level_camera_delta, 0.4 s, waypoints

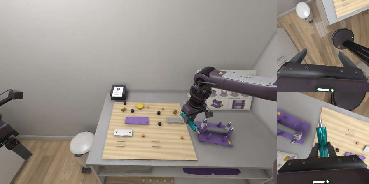R 278 574 446, 0 100 0, -93 0 -36, 29. L -385 390 203, 0 100 0, 89 -1 -45, 110. Base. Camera 741, 0 64 77, 100 0 0

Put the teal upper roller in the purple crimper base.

R607499513500437500492 L501499500 B500500500
